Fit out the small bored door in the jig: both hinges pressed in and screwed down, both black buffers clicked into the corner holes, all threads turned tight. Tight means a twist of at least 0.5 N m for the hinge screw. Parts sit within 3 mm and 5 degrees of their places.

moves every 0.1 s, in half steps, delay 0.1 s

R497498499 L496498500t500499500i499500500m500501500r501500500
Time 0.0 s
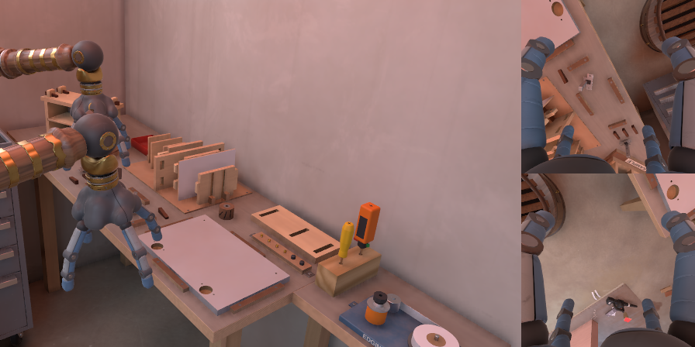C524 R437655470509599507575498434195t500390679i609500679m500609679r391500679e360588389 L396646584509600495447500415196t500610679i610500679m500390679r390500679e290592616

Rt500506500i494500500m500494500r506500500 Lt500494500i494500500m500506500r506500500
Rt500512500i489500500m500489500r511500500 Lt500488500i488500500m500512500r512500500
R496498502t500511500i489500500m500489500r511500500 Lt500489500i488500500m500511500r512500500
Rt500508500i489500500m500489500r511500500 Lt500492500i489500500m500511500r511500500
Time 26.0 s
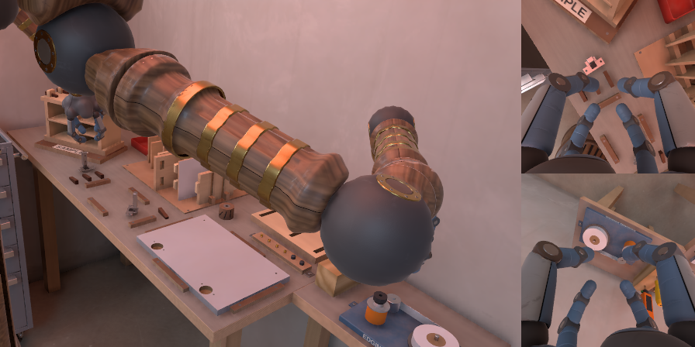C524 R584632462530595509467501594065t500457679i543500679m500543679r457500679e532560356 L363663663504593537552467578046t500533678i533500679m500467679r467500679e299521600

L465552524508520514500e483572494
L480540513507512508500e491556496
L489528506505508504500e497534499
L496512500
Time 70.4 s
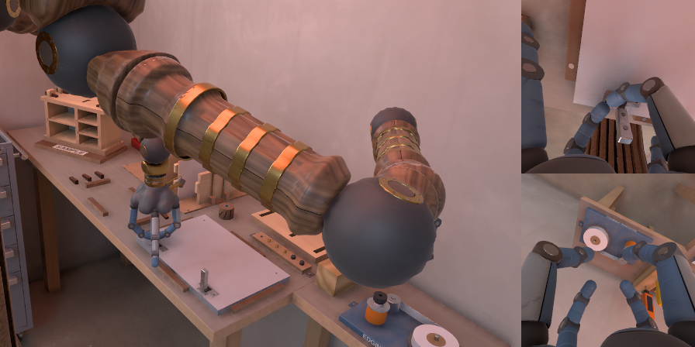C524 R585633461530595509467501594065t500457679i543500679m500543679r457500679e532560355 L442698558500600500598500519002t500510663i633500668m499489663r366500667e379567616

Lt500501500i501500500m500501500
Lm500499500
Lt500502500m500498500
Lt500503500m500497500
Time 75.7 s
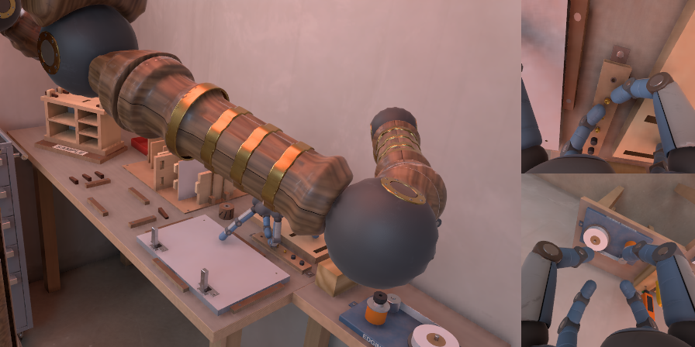C524 R585633461530595509467501594065t500457679i543500679m500543679r457500679e532560355 L527701573500600500480500598019t500519663i646500657m500481663r354500658e426600578

hold
Lt500495500m500505500
hold
Lt500495500m500505500
Lt500495500m500505500
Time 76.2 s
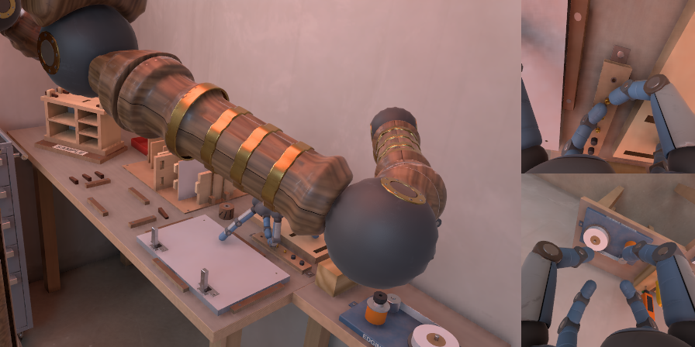C524 R585633461530595509467501594065t500457679i543500679m500543679r457500679e532560355 L527701572500600500480500598012t500516663i646500657m500484663r354500658e426600578

Lt500495500m500505500
Lt500495500m500505500
Lt500500499m500501499
Lt500499498i497500503m500503497r503500502
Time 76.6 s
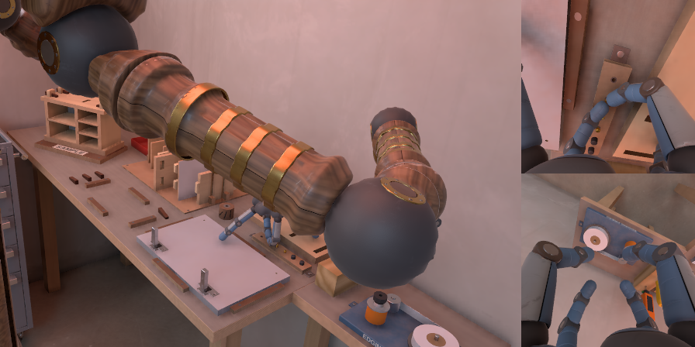C524 R585633461530595509467501594065t500457679i543500679m500543679r457500679e532560355 L527700572500600500480500598003t500510664i646500657m500488664r354500658e426600578

L496498500i496500504r505500504
L496492500t500498499i494500505r506500505
L497486499i492500506r507500505
L497482499i493500505r506500505
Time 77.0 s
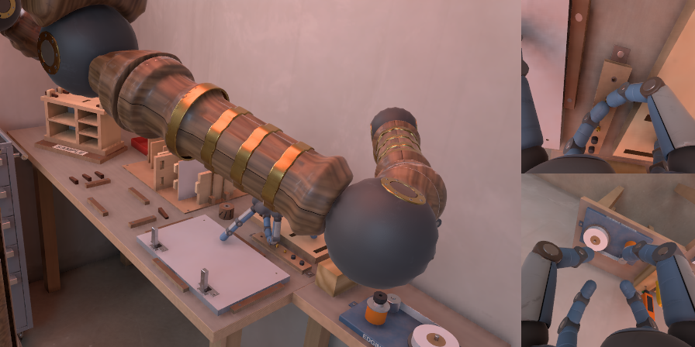C524 R585633461530595509467501594065t500457679i543500679m500543679r457500679e532560355 L526700572500600500480500598002t500511662i642500661m500489662r359500662e425600578

L496474500i495500504r505500503
L494466501500502500500
L488450500502504495500
L478432494505508488500e455490543
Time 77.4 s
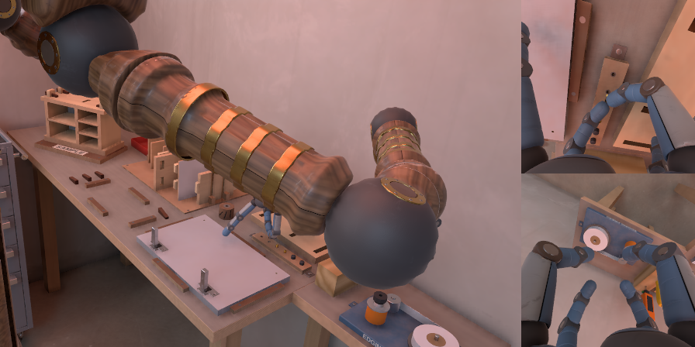C524 R585633461530595509467501594065t500457679i543500679m500543679r457500679e532560355 L526693572501600501482499598002t500510662i635500666m500489662r366500667e424598580

L463426491508510482500e435494552
L448432485509512479500
L438440482511512478500
L420454475513514477500
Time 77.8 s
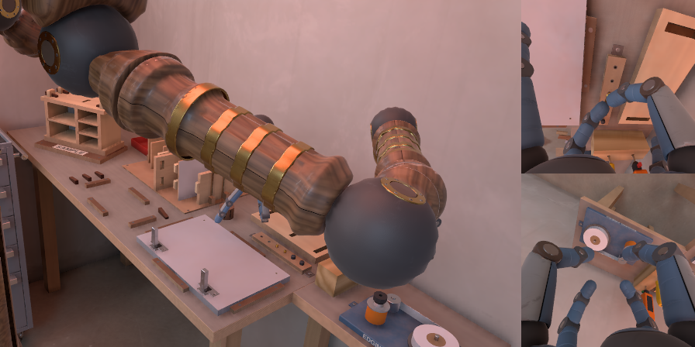C524 R585633461530595509467501594065t500457679i543500679m500543679r457500679e532560355 L518678570516598507489495599002t500510662i634500667m500489662r366500666e408598591

L402468467513518477500
L391486464510520485500e391514521
L389502465508520498500e412500519
L390518467507520505500e427498513
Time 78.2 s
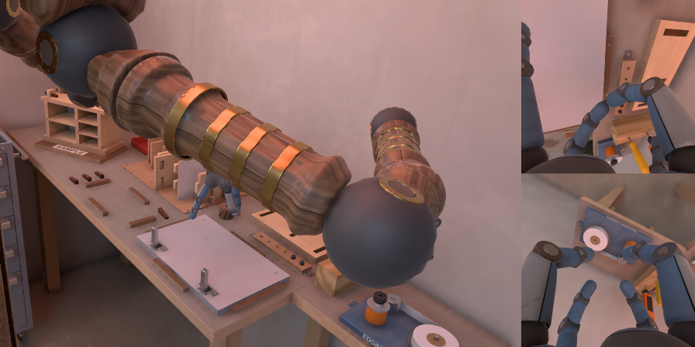C524 R585632461530595509467501594065t500457679i543500679m500543679r457500679e532560355 L497672563532594513501486599002t500510662i634500667m500489662r366500666e383602598

L393528468505520509500e433494512
L396534468498520517500
L398540472494518526500
L403546473491518533500
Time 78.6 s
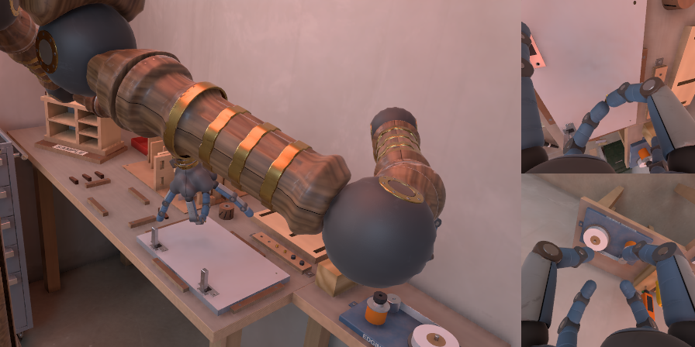C524 R585633461530595509467501594065t500457679i543500679m500543679r457500679e532560355 L477677557528595511515484598002t500510662i634500667m500489662r366500666e367601601

L410548474490516535500
L424544478491512530500
L438538482492510523500
L452532488494506515500
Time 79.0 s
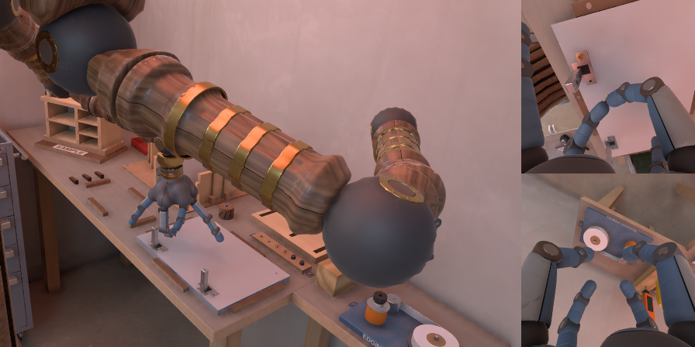C524 R585633461530595509467501594065t500457679i543500679m500543679r457500679e532560355 L456688550505600502530496595002t500510663i634500667m500489662r366500666e365598602

L468524492497504506500
L484518495497502504500
L492514498
L497512499
